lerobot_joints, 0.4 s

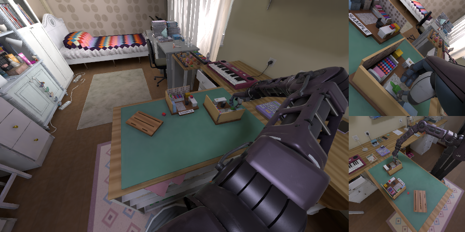R joints 2 104 -54 63 -5 29 115, 313 -670 135, 0 -1 -100, 96 -27 0, 15, tips 13 25 104, 20 53 105, 5 53 105, -8 33 53, -18 33 49. Torso joints 666. Base. Head -38 46. Camera 113 -54 603, 55 -43 -72, -62 -79 0
{"j1.pos": 2.2, "j2.pos": 104.5, "j3.pos": -54.5, "j4.pos": 63.0, "j5.pos": -5.2, "j6.pos": 29.2, "j7.pos": 115.1, "grip.pos": 19, "thumb_x.pos": 12.5, "thumb_y.pos": 25.2, "thumb_z.pos": 104.5, "index_x.pos": 20.1, "index_y.pos": 53.0, "index_z.pos": 105.1, "middle_x.pos": 5.1, "middle_y.pos": 53.3, "middle_z.pos": 105.1, "ring_x.pos": -8.2, "ring_y.pos": 32.9, "ring_z.pos": 53.3, "little_x.pos": -17.7, "little_y.pos": 32.7, "little_z.pos": 49.0, "t1.pos": 666.2, "forward.pos": 0.0, "left.pos": 0.0, "turn_left.pos": 0.0, "pan.pos": -38.1, "tilt.pos": 46.0}

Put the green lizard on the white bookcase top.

{"j1.pos": 7.6, "j2.pos": 104.8, "j3.pos": -57.2, "j4.pos": 60.1, "j5.pos": -8.8, "j6.pos": 37.3, "j7.pos": 112.4, "grip.pos": 19, "thumb_x.pos": 12.4, "thumb_y.pos": 25.4, "thumb_z.pos": 104.5, "index_x.pos": 20.1, "index_y.pos": 52.8, "index_z.pos": 105.1, "middle_x.pos": 5.2, "middle_y.pos": 52.9, "middle_z.pos": 105.1, "ring_x.pos": -8.1, "ring_y.pos": 34.0, "ring_z.pos": 55.5, "little_x.pos": -17.4, "little_y.pos": 33.1, "little_z.pos": 49.9, "t1.pos": 666.8, "forward.pos": 0.0, "left.pos": 0.0, "turn_left.pos": 0.0, "pan.pos": -38.1, "tilt.pos": 46.0}
